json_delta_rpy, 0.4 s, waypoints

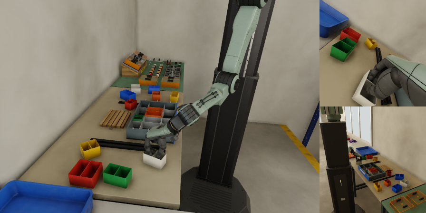R 515 -285 55, 0 -3 -100, -11 -99 3, 12, tips 20 41 149, 31 72 150, 8 71 150, -13 48 79. Base. Camera 1214 -26 653, -85 -30 -43, -35 94 4

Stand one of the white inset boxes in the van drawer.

{"arm": {"position": {"x": -0.1, "y": 0.1, "z": 0.2}, "grip": 0.00, "thumb": {"thumb_x": -0.9, "thumb_y": 7.8, "thumb_z": 0.1}, "index": {"index_x": -0.4, "index_y": -9.8, "index_z": -0.8}, "middle": {"middle_x": 0.0, "middle_y": -8.0, "middle_z": 0.1}, "ring": {"ring_x": 0.0, "ring_y": 0.0, "ring_z": 0.1}}, "base": {"forward": 0.1, "left": 0.0, "turn_left": 0.0}}
